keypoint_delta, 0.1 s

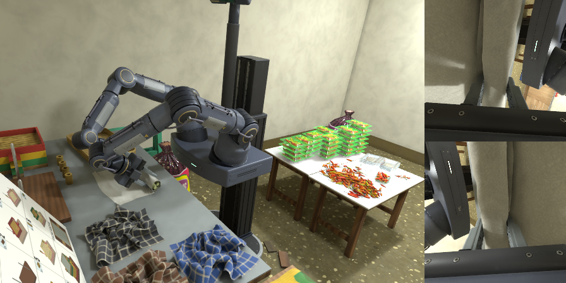R -284 578 1081, 61 63 48, -49 77 -40, 35. L -191 578 964, 60 64 48, 50 -77 39, 35. Base. Camera 1390, 3 39 92, 100 -7 0

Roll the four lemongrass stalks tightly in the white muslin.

R499509499505482504516481513 L498509499507481504517480513 B500500500
